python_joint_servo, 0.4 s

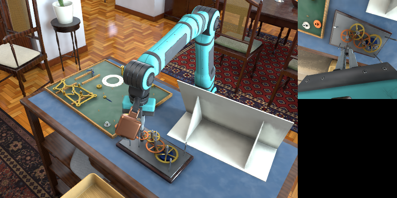R joints -3 17 78 0 84 -24, 832 38 139, 0 1 -100, -45 89 1, 11. Base. Camera 1415 454 820, -66 -43 -61, -56 83 3
arm.servo_j([-0.047, 0.299, 1.368, 0.006, 1.473, -0.424])
arm.gripper.move(0.011)
base.move(0.000, 0.000, 0.000)

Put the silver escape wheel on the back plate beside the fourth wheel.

arm.servo_j([-0.048, 0.300, 1.391, 0.006, 1.449, -0.424])
arm.gripper.move(0.000)
